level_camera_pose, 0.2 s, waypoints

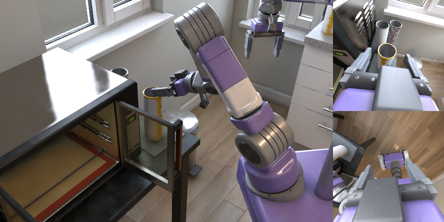R 334 622 1169, 0 100 0, 99 0 11, 94. L -5 718 1106, -70 45 56, 62 0 78, 94. Camera 980, 0 60 80, 100 0 0
R584656542500600500599500511094 L499680526430545556562500578094

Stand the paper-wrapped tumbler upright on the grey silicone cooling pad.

R583656542 L499677526431547555562500578094
